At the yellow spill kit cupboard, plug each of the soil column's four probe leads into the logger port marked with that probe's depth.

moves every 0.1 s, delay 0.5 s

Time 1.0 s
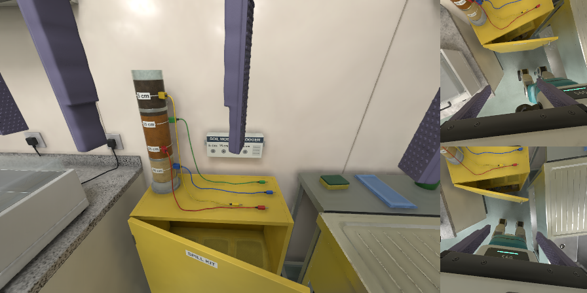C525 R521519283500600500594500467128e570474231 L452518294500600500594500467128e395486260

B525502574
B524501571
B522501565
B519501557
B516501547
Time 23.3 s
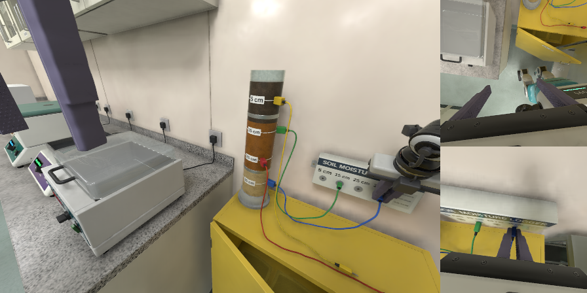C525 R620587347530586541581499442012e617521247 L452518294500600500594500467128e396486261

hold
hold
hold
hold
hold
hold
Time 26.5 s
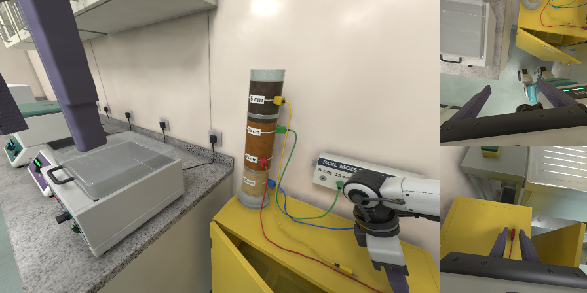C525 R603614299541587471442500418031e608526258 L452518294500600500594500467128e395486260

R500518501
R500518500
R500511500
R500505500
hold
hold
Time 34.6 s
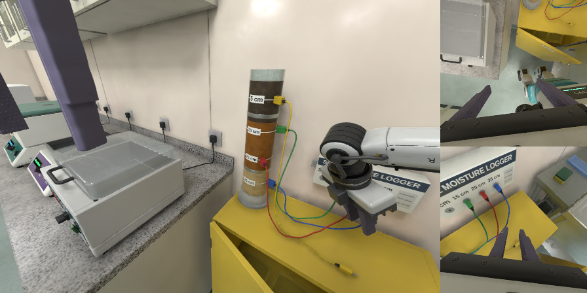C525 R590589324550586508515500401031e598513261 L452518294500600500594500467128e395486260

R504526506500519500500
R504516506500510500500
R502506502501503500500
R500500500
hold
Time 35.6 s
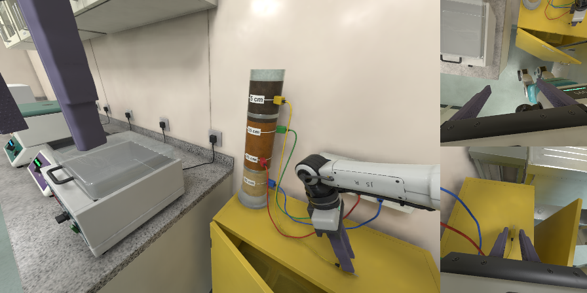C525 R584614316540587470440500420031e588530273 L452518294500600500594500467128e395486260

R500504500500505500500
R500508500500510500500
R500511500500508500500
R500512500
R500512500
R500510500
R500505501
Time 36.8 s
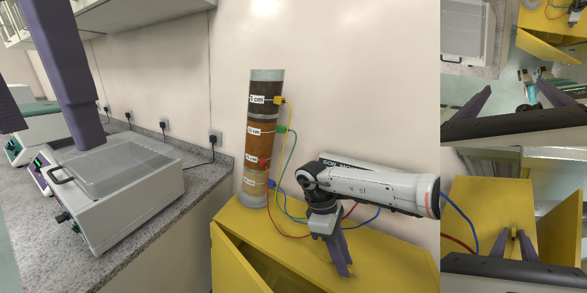C525 R584620316537587466432500426031e587535274 L452518294500600500594500467128e395486260

hold
hold
hold
hold
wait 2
R500484502500490500500
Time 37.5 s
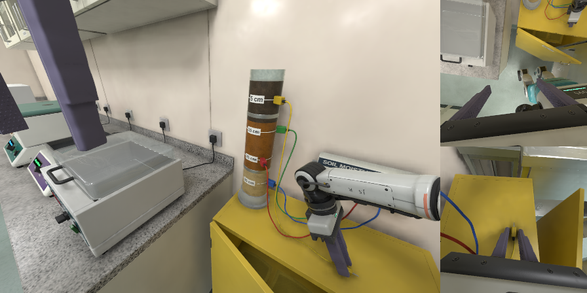C525 R584621316537587467432501426014e587535274 L452518294500600500594500467128e395486260

R499468505500480500500
R495462509500474500500
R492465511499472500500
R490466513499470500500
R490467514500470500500e500473490
R490468516500470500500
R491471519500470500500
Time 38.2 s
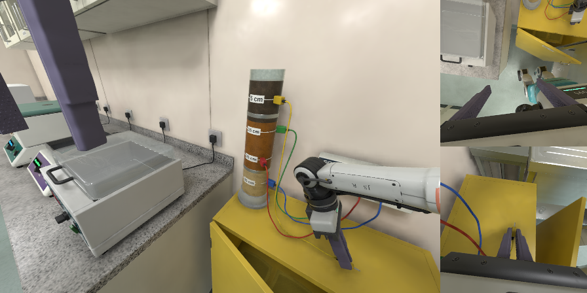C525 R584616317540587471440501420012e588530272 L452518294500600500594500467128e395485260

R495478526500470500500
R501484534500469500500
R506490542500469500500
R509495546500469500500
R510497548500470500500
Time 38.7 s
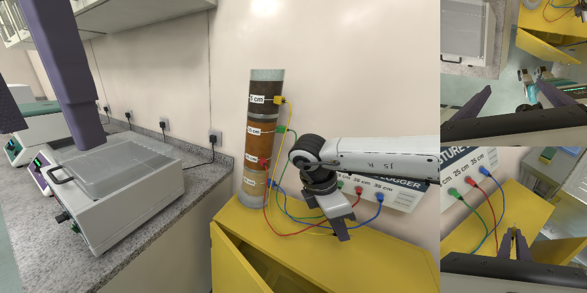C525 R579597323550587496491501400012e588516268 L452518294500600500594500467128e395486260

R511497546501471500500
R512498540501475500500
R512499532501481500500
R508500518501489500500
R503500506
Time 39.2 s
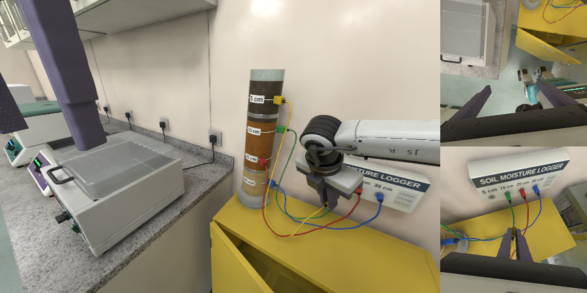C525 R579588344542587526552500415012e592515265 L452518294500600500594500467128e395486260

hold
hold
hold
hold
hold
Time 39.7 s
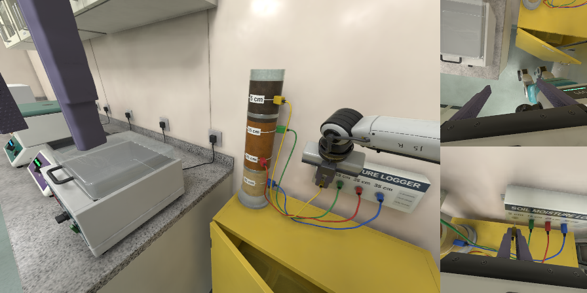C525 R585587362529587541581501442012e595521266 L452518294500600500594500467128e395486260

hold
hold
hold
hold
hold
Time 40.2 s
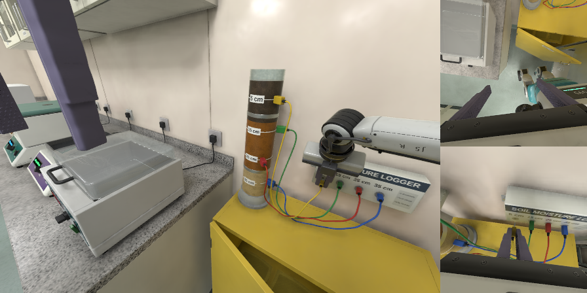C525 R585587362529586541581501442012e595521266 L452518294500600500594500467128e395486260

R502500503
R504500507499500501500
R505501508
R506501507500500500500
R506500508501500499500
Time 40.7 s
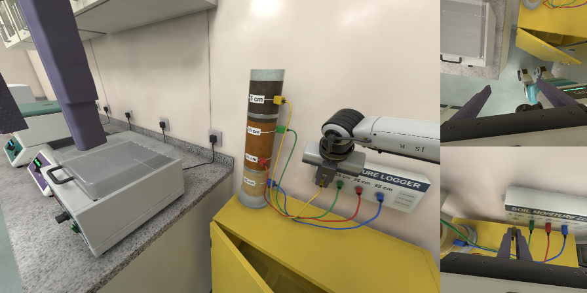C525 R585587362529586541581501442012e595521266 L452518294500600500594500467128e395486260

R508499510
R509500513502500499500
R510501514504500498500
R510501513
hold
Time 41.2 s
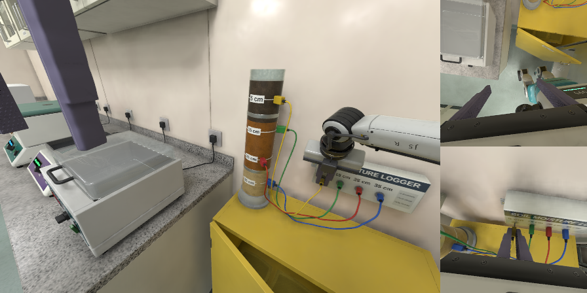C525 R587587365528587540581501442012e594522268 L452518294500600500594500467128e395485260

R508500510
hold
R507500509
R504500505502500499500
R500500500501500500500
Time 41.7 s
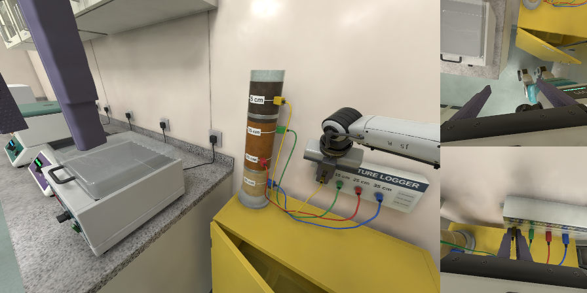C525 R589587369529587541581500442012e592524270 L452518294500600500594500467128e396486261

R499500499
R499500499500500500500
hold
hold
R499500499500500500522
hold
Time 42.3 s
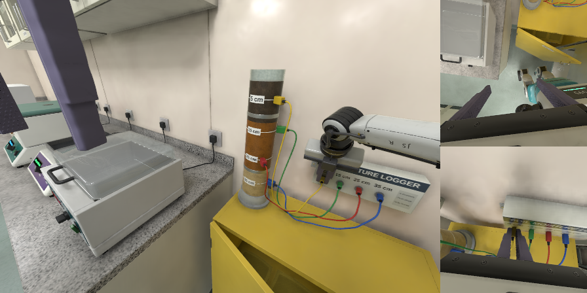C525 R589587368529587541581500442012e592524269 L452518294500600500594500467128e395486260

hold
hold
hold
hold
hold
hold
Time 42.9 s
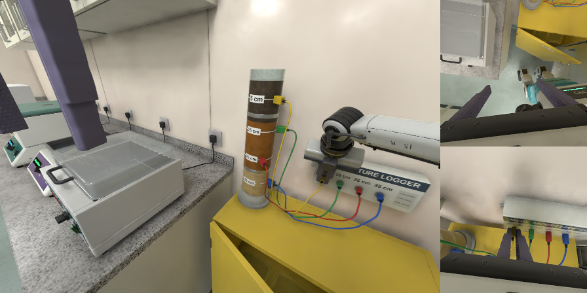C525 R589587368529587541581501442012e592523268 L452518294500600500594500467128e395485260

R495486493
R490472486e503479491
R488464482e503474488
R487464481
R486464481
R486463481
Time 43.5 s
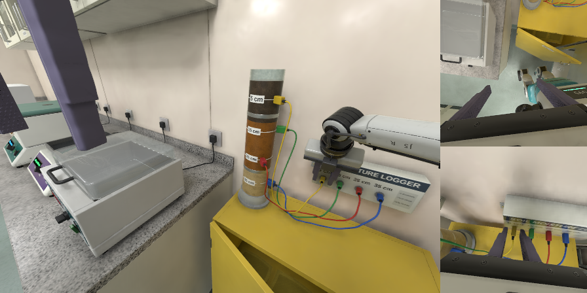C525 R588586367529587541581500442034e592523268 L452518294500600500594500467128e395485260

R486462480
R487465481
R492479488
R497494496
R500500501
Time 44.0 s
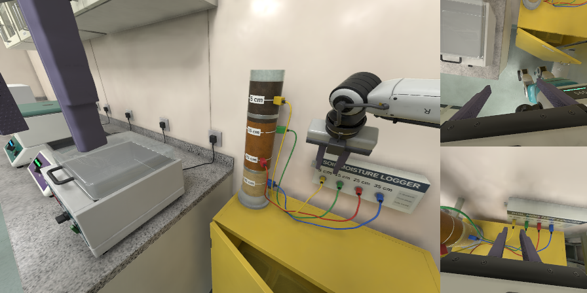C525 R581567357529586541581501442034e594512262 L452518294500600500594500467128e395486260

hold
hold
hold
hold
hold
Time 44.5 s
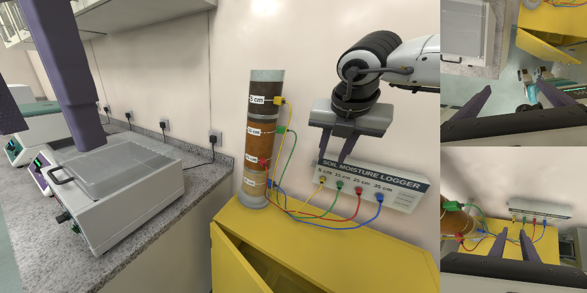C525 R577555351529587541581501442034e594505258 L452518294500600500594500467128e395486260

hold
hold
hold
hold
hold
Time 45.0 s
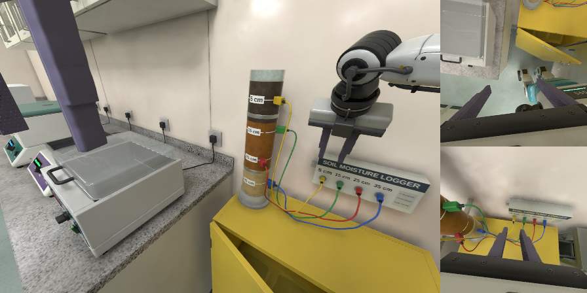C525 R577555351529587541581501442034e594505258 L452518294500600500594500467128e395486260

hold
hold
hold
hold
hold
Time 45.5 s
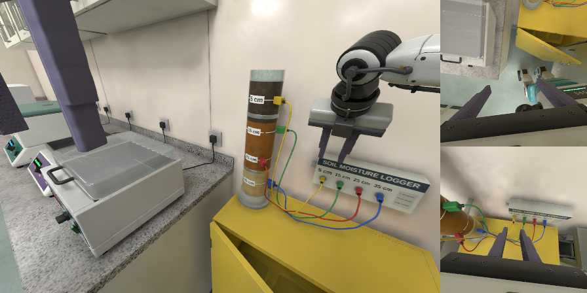C525 R577555351529587541581501442034e594505258 L452518294500600500594500467128e395486260

done
